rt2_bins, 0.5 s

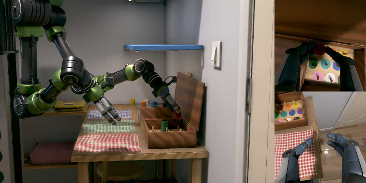R 394 -360 144, 61 -4 -79, -8 -100 -1, 38, tips 0 -29 146, 12 27 146, -12 27 147. L 666 -115 119, 59 4 -80, 6 -100 0, 21, tips 0 19 145, 12 -19 146, -12 -20 147. Base. Camera 382 -1587 410, 7 99 -14, 100 -8 -1

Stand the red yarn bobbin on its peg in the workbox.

0 128 128 128 128 128 128 178 128 128 128 128 128 128 128 128 128 128 124 118 126 146 128 242 128 128 128 128 128 128 128 128 128 128 128 128
